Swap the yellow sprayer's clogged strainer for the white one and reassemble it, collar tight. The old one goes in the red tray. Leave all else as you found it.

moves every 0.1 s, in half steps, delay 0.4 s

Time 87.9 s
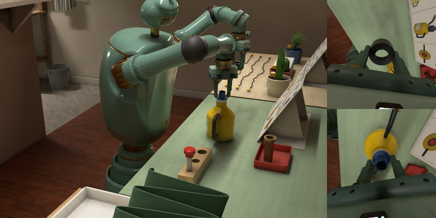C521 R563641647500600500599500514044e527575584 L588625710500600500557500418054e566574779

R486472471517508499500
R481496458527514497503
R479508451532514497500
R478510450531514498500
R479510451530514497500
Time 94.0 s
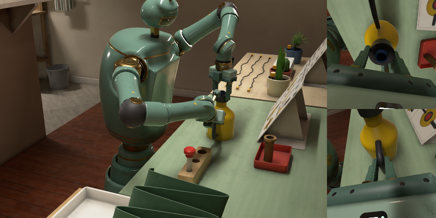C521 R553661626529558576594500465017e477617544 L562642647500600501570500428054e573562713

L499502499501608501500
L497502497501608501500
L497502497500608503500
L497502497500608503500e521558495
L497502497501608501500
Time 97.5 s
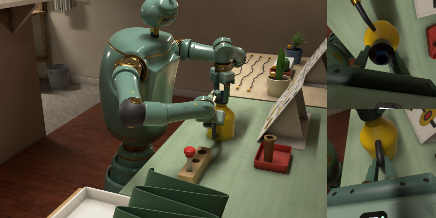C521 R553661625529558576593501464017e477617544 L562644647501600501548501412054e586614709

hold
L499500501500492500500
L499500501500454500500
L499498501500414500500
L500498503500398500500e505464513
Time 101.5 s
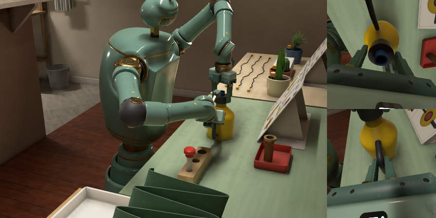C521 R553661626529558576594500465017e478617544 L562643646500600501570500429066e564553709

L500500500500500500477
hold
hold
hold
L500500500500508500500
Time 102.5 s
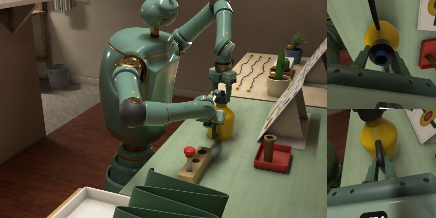C521 R553661626529558576593500464017e478617544 L562643647500600500565500424055e566555710

L499500499500608503500
L499500499500606503500
L497500497501606501500
L497500497501608501500
L497502497500608503500
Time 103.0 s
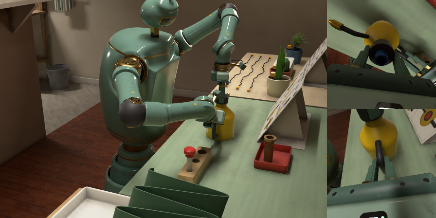C521 R553661626529558577593501464017e477617544 L562643647500600500462500407055e577567714

L497502497500606503500
L497502497500608503500
L496502496500608500500
L496502496500606500500
L497502497500608503500
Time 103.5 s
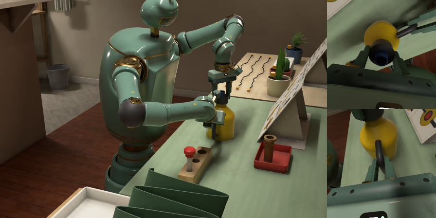C521 R553662625529558576593501464017e477617544 L562644647500600500404500474055e584580715

L497502497500608503500e510556492
L496502496499608501500
L494502497499608501500
L494502497499608501500e502552489
L496502496500606500500
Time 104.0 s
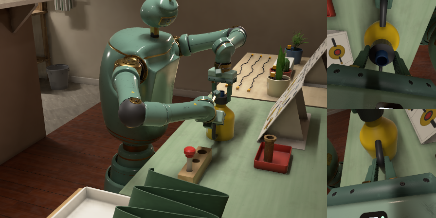C521 R553662625529558576594500465017e477617544 L562644647500600500427500569055e587594714

R502496504 L496500496499606501500
L494500497499608501500
L496502499499608501500e498534493
L497502497499608501500e498520496
L496500499499608501500e499512499
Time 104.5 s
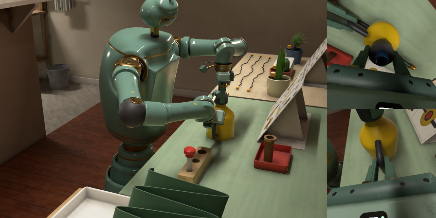C521 R553662625529558576594500465017e477617544 L562644647500600501521499598055e588606711

L496500499499608501500e499510499
L496500499499608501500e500506500
L497500497499608501500e500504500
L497500497499608501500e500504500
L496500499499608501500e500504500
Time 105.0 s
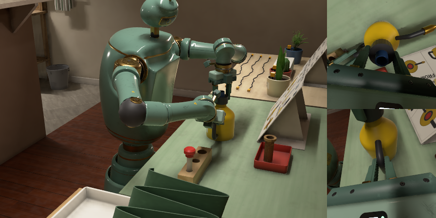C521 R553662625529558576594500465017e478616544 L562644647500600501594500533055e587610710

L496500499499608501500
L497500497499600501500
L497500497499562501500
L497500497497522500500
hold
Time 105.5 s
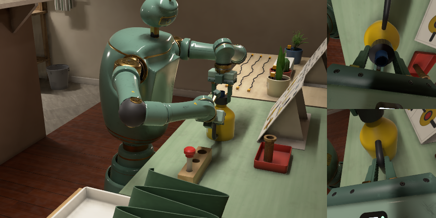C521 R553662625529558576593500464017e477617544 L562644647500600501577501436055e587612710

hold
L497498497497500500511
hold
L497500500
hold
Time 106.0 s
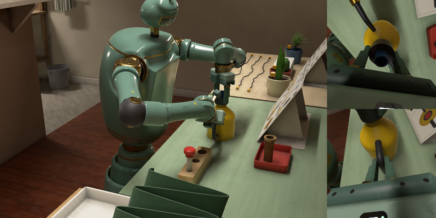C521 R553662625529558576593500464017e477617544 L562644647500600501548501412055e586615709

L499498501500492500500
L499498501500454500500
L500500500500414500500
L499500501500398500500
L499498501500394500500
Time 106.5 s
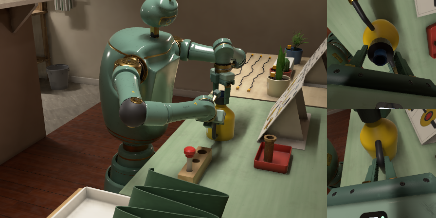C521 R553661626529558576594500465017e478617544 L562644647500600500550500413066e586615709

L499498501499394499500
L499498501499394499500e500462508
L499498501499394499500
L500498500500394500500
L500498500500394500500
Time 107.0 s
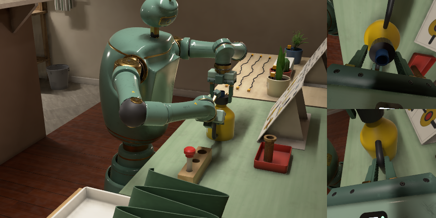C521 R553661626529558576594500465017e478617544 L562645646500600500599500489066e588603712

L499498501499394499500
L500498503499394499500
L500500503499394499500
L499500501500394500500
L499498501500394500500
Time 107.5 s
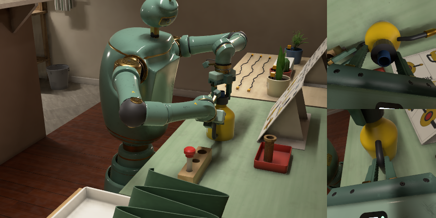C521 R553661626529558576594500465017e478617544 L562644646500600500561500579066e586590714

L500498500499396499500
L499498501499394499500
L499498501500394500500
L499498501500394500500
L500498500500394500500
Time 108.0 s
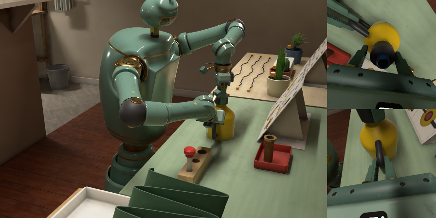C521 R553661626529558576594500465017e478617544 L562645647500600500474500596066e582578714

L499498501500394500500e466450490
L500498503500394497500
L500498503500394497500e470464489
L499498501499394499500e489486498
L500498500499394499500e499498499
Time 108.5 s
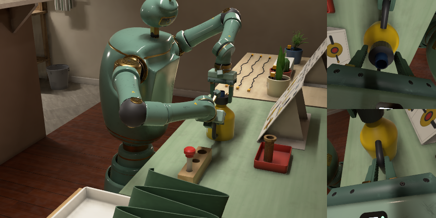C521 R553661626529558576594500465017e478617544 L562644646500600500404500528066e575565713

L500500500500394500500e500500500
L497500500500394500500e500500500
L499498501499394499500e500500500
L499498501499394499500e500498503
L499500501499394499500e500500500
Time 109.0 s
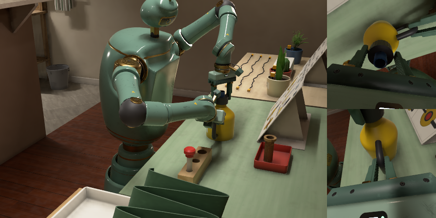C521 R553661626528558576594500465017e478617544 L562644646500600500426500432066e571560711

L499500501500394497500e490490496
L499498501500394497500
L499498501499402499500
L500498500500440500500
L500498500500480500500
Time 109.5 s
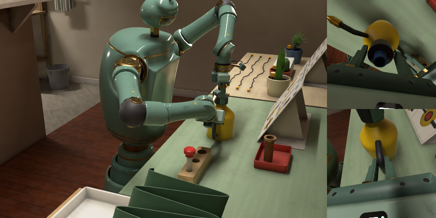C521 R553661626529558576594500465017e478617544 L562644647500600500519500402066e570559711

hold
hold
L499500501500500500477
hold
hold
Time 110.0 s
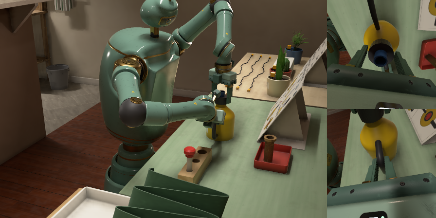C521 R553661626529558576594500465017e478617544 L562644646500600500570500429066e564554709

hold
L499498499500508500500
L497500500500546500500
L497500500499586501500
L500500500500602503500
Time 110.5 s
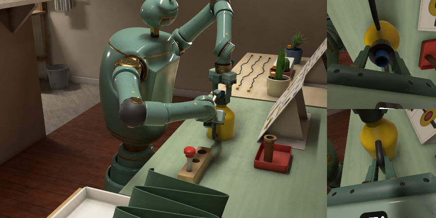C521 R553661626529558576594500465017e478617544 L562644647500600500570500429055e564554709

L500500500500604503500
L499500499500606503500
L497500497501606501500
L497500497500604503500
L497500497500606503500
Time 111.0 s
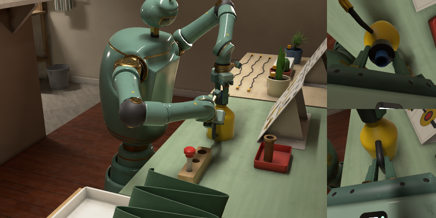C521 R553661626529558576593501464017e478617544 L562644647500600500504500400055e573562712

L497500497500606503500
L497500497500606503500
L497502497500606503500
L497502497500606503500
L497500497501606501500
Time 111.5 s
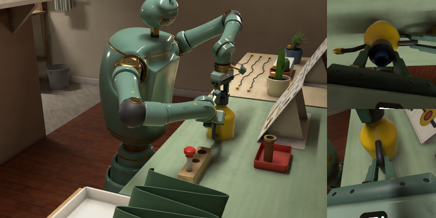C521 R553661625529558577593501464017e477617544 L562644647501600500418501443055e581575714

L494500497501604501500
L494502497500604503500
L496502496499606501500
L497502497499606501500
L494502497499606501500e505554491
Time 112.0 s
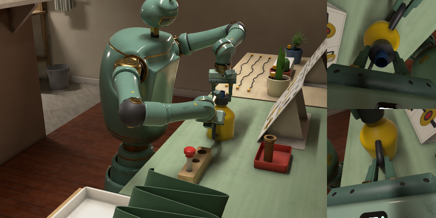C521 R553662625529558577594500465017e477617544 L563644647501600500405500530055e586588714

L494502497499606501500
L496502496500606500500
L496500496500606500500e499552486
L496500496499606501500
L497502497499606501500
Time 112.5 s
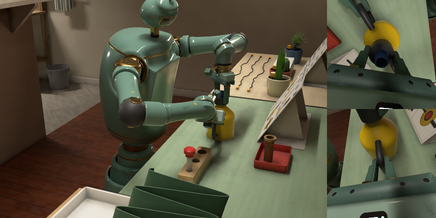C521 R553662625528558576594500465017e477617544 L562645647500600500474500597055e588600713

L496500499499606501500e497526494
L496500499499606501500e499510499
L496500499499606501500e499504499
L496500499499604501500e500504500
L496500499499600501500e500504500
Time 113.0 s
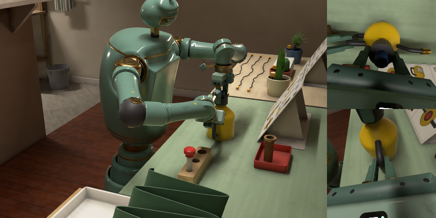C521 R553662625529558576594500465017e477617544 L563645647500600501568500574055e587611711

L496500499499574501500
L497500497499544501500e500504500
L497498497499530501500
L496498499497526500500
L496500499497528500500e500504500
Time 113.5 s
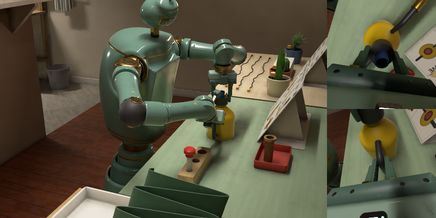C521 R553662625529558576594500465017e478617544 L562645647500600501599500487055e587612710

L496500499500530500500
L496500499500530500500e500496500
L496500499499528501500
R499498501500500500500 L499498501500498500500e500502500
hold
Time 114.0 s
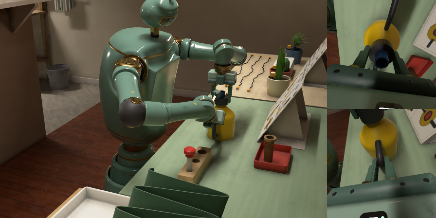C521 R553661626529558576593500464017e477617544 L562645647500600500592500461055e587612710

R499500499
L500498500
hold
R497500500500502500529 L500498500501496499519
hold
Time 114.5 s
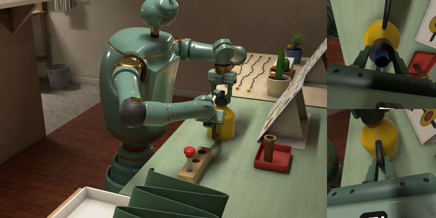C521 R553661626529558576594501465017e478617544 L562645647500600500589500454055e587612710

L499498501500498500500
R500498500
hold
hold
hold
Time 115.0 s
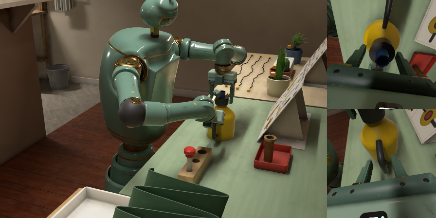C521 R553662626529558576593501464046e477617544 L562645647500600500589500455074e587611710

R495482493494496500500 L499478501
R491460481489494501500 L500450500
R483444465483492501500 L500424503e499418504
R476436454476488503504 L500406508e495404512
R473448440470486503500 L513420536500496500500e499424540
R470470429469484504504 L529452572500488500500e506454573
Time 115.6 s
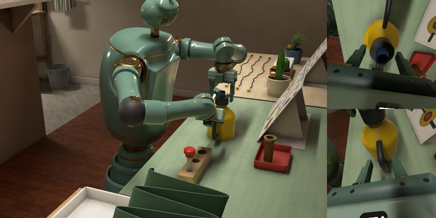C521 R552657623527561574594499466046e476614544 L563640647500600500590500455074e587606710

R468486422469484504500 L539480594500484500500e509476597
R465492420466484505504 L542494600501484501500e504482612
R463494415466484505500 L540498601501486501500
R463494413466484505503 L539498603503484500500
R463496415466484505500 L539500603503484500500
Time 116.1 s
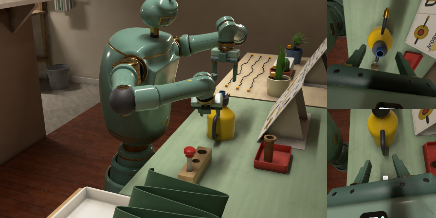C521 R545646606517579559598494479053e469605543 L568623660501600500592499462074e588589726

R465496414466484505500 L541502604503484500500
R464500411466484505500 L542502603501484499500e466502604
R463504410466486505500 L540500601500484500500e458502600
R461508403466486505500 L534500590501486501500
R460512399468484506503 L529502575503490500500
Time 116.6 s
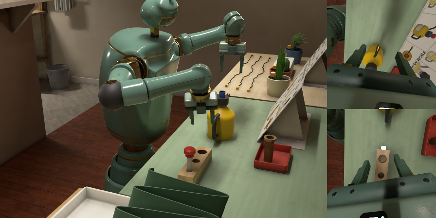C521 R534645580507595531600493497060e461602543 L580623691500600500597500478074e585590756

R466514410471486506500 L518500546503494500500
R474512431476490503500 L505500518
R484508458485494502500
hold
hold
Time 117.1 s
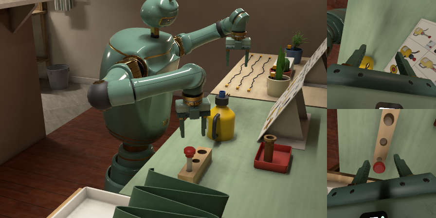C521 R524647555502600505599498511063e452603544 L587623709500600500599500487074e576592776

hold
R499500499
L500500500
hold
hold
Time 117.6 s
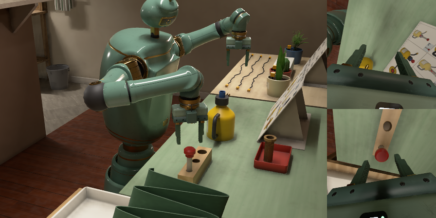C521 R523648552501600500599499513063e451603544 L588623709500600500599500487074e576592776

R500516500
R501534501
R501544501
R500544500500500500491
R499532501
R499520501
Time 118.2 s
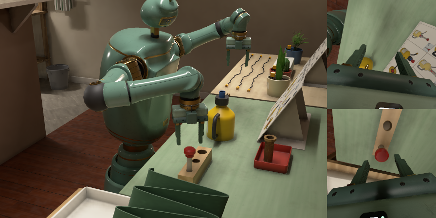C521 R523651551501600500599500513063e451604544 L588623709500600500599500487074e576592776

hold
hold
hold
R500500500500500500473
hold
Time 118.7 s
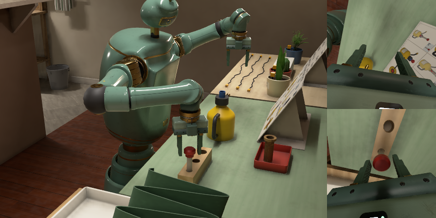C521 R523660552500600500599500513054e450605544 L588623709500600500599500487074e576592776

hold
hold
hold
hold
R499470499
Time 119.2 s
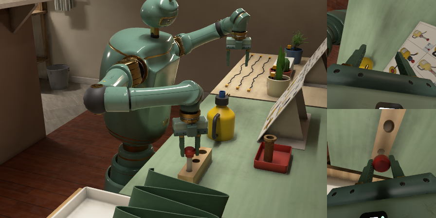C521 R523660551500600500599500513038e451605544 L588623709500600500599500487074e576592776

R499440499e501484499
R499416501e506478500
R499400504e513474498
R500396508e520472502
R504396514e526464502
R510398525e534458501
R515402538e540450504
